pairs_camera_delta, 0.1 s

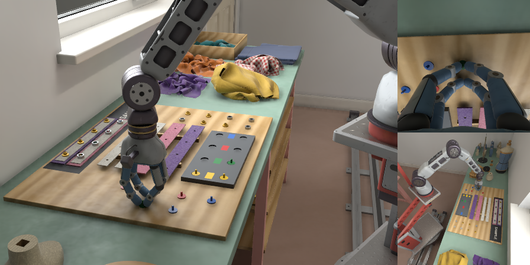R -118 139 1041, -1 91 41, -96 -12 26, 4, tips 18 -10 147, 18 9 147, -18 7 146, -18 -6 146. Base. Camera 581, 0 -91 -41

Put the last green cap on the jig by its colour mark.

position x=+0 y=+1 z=+0 rotation rx=+0.1 ry=+0.1 rz=-0.1 grip=-4 thumb thumb_x=+0 thumb_y=+6 thumb_z=-2 index index_x=+0 index_y=-7 index_z=-3 middle middle_x=+0 middle_y=-4 middle_z=-2 ring ring_x=+0 ring_y=+3 ring_z=-2 | base forward=+0 left=+0 turn_left=+0.0
